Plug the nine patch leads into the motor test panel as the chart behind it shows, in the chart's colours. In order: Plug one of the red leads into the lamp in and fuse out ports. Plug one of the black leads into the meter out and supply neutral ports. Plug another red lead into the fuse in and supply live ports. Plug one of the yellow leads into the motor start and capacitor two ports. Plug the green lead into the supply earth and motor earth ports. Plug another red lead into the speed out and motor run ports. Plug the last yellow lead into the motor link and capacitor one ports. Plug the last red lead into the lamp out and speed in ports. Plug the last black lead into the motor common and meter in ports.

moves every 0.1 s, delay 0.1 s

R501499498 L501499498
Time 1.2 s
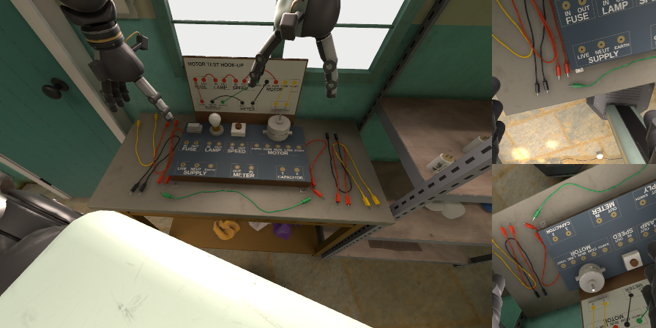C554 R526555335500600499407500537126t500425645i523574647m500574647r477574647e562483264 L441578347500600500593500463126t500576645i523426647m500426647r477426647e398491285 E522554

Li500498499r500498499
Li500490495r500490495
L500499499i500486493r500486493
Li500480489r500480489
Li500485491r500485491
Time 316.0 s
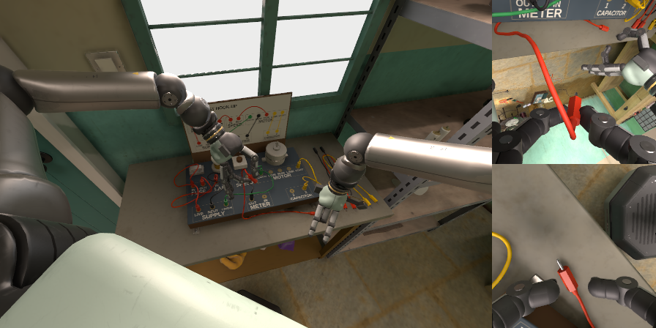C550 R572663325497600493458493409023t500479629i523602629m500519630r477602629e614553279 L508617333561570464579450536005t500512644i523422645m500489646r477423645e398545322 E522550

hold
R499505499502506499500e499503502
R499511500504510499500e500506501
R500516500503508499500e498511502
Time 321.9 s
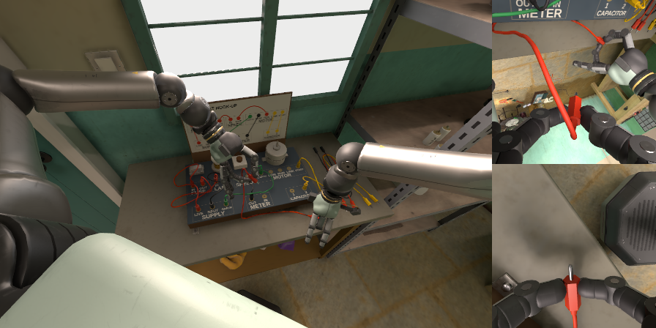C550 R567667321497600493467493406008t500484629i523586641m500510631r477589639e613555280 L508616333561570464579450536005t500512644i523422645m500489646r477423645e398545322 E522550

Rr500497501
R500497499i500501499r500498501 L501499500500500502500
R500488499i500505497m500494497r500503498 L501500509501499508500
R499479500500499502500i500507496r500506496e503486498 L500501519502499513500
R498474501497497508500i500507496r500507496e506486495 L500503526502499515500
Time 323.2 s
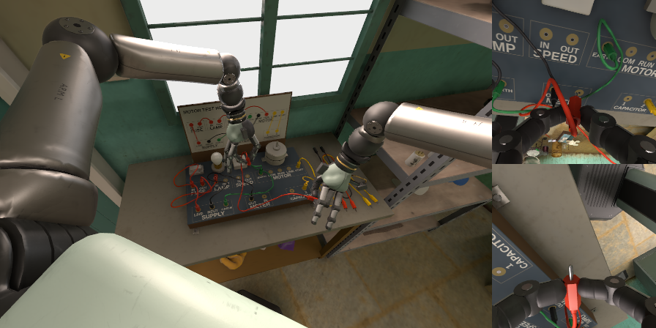C550 R557638325460588475492469405008t500484629i523595635m500510631r477595635e615546277 L507634363519594472592492538005t500512644i523422645m500489646r477423645e437536338 E522550

R479474508496494518500 L501531505505498514500
R480478507496495518500 L501525501503498509500
R481481507497496518500 L500519500
R483484506497496518500 L499510499
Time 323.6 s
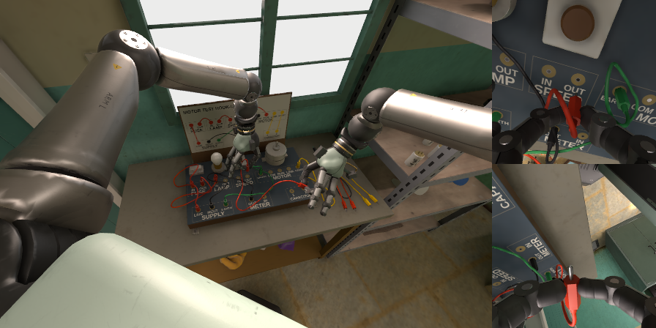C550 R547627329440573466509464407008t500484629i523595635m500510631r477595635e609546281 L506647366502597477591508541005t500512644i523422645m500489646r477423645e452541340 E522550

R484485505498495519500
R487488504498496519500
R491491502498497518500
R495496500499499511500
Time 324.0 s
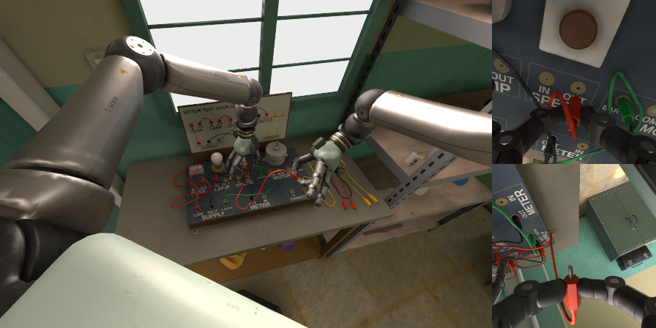C550 R540620332424550459527466410008t500484629i523595635m500510631r477595635e602550286 L506650366502597478591508541005t500512644i523422645m500489646r477423645e453543341 E522550

hold
R500499498
hold
hold
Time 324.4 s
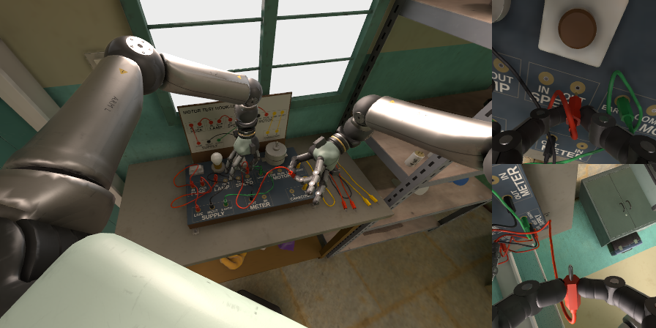C550 R539619332421545458529467410008t500484629i523595635m500510631r477595635e602551286 L506650366502597478591508541005t500512644i523422645m500489646r477423645e452543341 E522550

hold
R499500498 L499499499
hold
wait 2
L501502498502500500500
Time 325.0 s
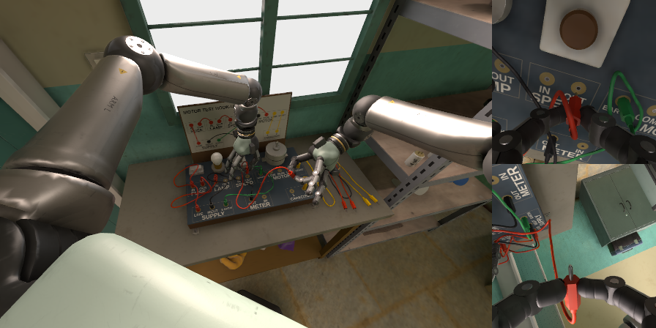C550 R539620332421545458529467410008t500484629i523595635m500510631r477595635e602551286 L506650366502597478591508541005t500512644i523422645m500489646r477423645e452543341 E522550

L501504497503500500500
L501503497
hold
hold
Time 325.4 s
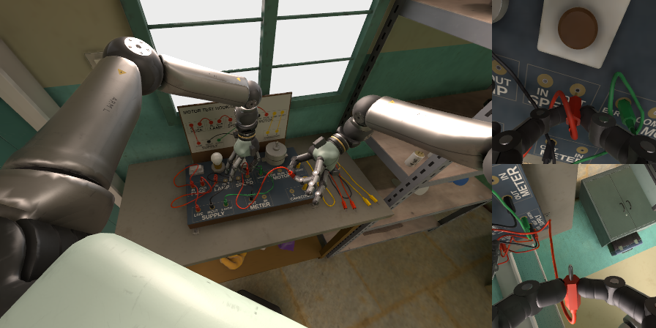C550 R539620332421545458529467410008t500484629i523595635m500510631r477595635e602551286 L506652366502598480591507541005t500512644i523422645m500489646r477423645e452543341 E522550

Lt500473485m500539474
L500500499
L500502499
L500505499
L500506499
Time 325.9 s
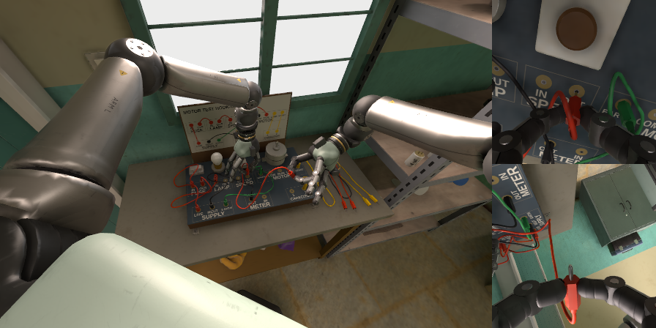C550 R539620332421545458529467410008t500484629i523595635m500510631r477595635e602551286 L507653366502598480591507541005t500512644i523422645m500489646r477423645e452544341 E522550

L500506499
L500507499e504511501
L500509498e503515501
L499511498
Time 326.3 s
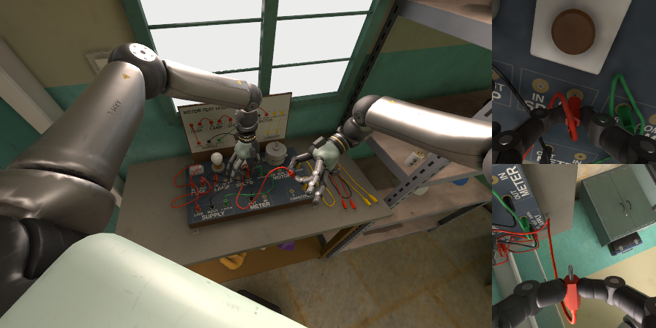C550 R539620333421545458529467410008t500484629i523595635m500510631r477595635e602551287 L507655367502598480591507541005t500512644i523422645m500489646r477423645e452547342 E522550

L499511499
L499513499
L499514498
L499514498
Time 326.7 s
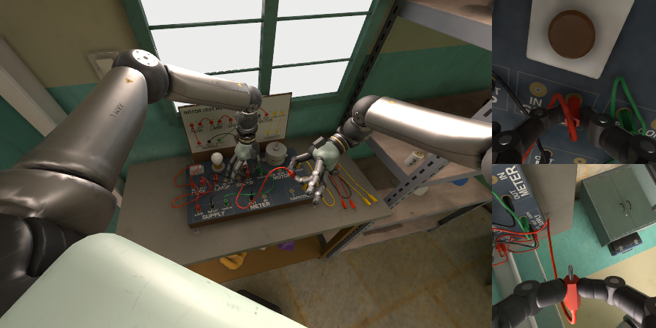C550 R539620333421545458529467410008t500484629i523595635m500510631r477595635e602552288 L507657367502598480591507542005t500511644i523422645m500488646r477423645e453548342 E522550

hold
hold
L499506498t500475486m500539474
L499502498t500483491i500494497m500530483r500493497
L499502498t500498498i500486492m500510495r500484491
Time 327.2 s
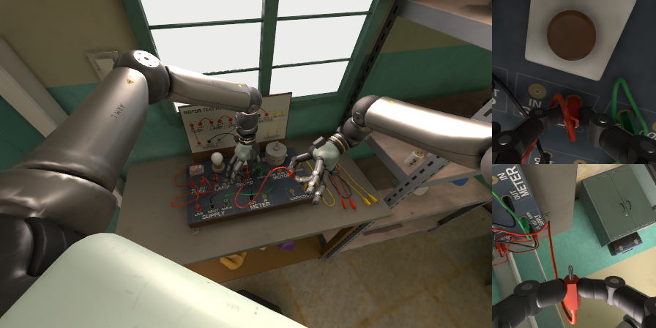C550 R539620333421545458529467410008t500484629i523595635m500510631r477595635e602552287 L507657367502598480591507542005t500511643i523422645m500488646r477423645e453549342 E522550

L499502498t500508501i500481489m500495500r500480488
Lt500510501i500485490m500493501r500484489
L500500498t500510502i500489492m500492502r500488491
L500490498t500509501i500492494m500495501
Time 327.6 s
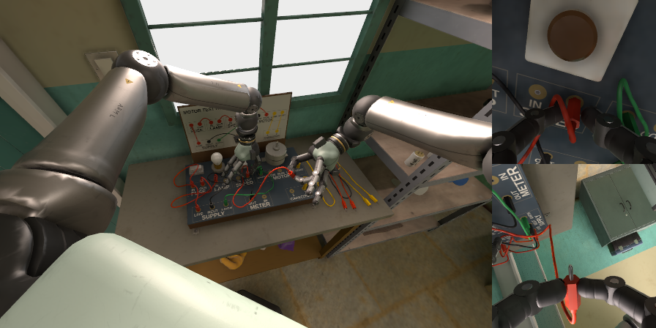C550 R539620332421545458529467410008t500484629i523595635m500510631r477595635e602551287 L507657366502598480591507541016t500517644i523404634m500483646r477403633e452549341 E522550

L500478498t500507501m500498500
L502467496
L504460493500500499500m500501500
L507454489498501494500t500498500
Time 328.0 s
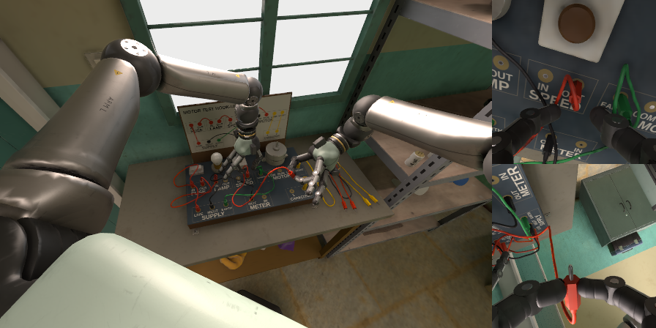C550 R539620332421545458529467410008t500484629i523595635m500510631r477595635e602551286 L507647365502598480591506542026t500524645i523397629m500480646r477398629e450544341 E522550

L508452485497501489500t500496500
L510454481497501486500
L514454477496500485500
L518458472496500485500
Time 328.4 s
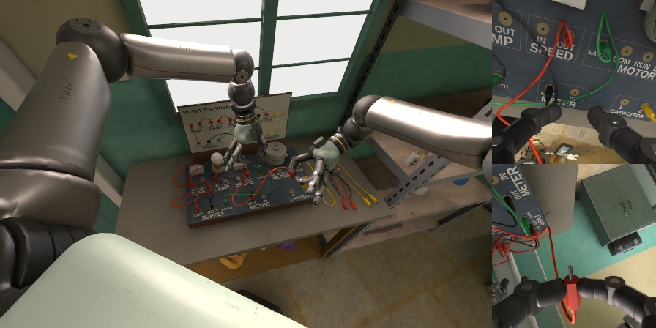C550 R539620332421545458529467410008t500484629i523595635m500510631r477595635e602551286 L512627359518596477591492540023t500521645i523397629m500481647r477398629e438536338 E522550

L520462469497501485500
L521466469497501485500
L522470469497500485500e480504494
L521476471497500485500
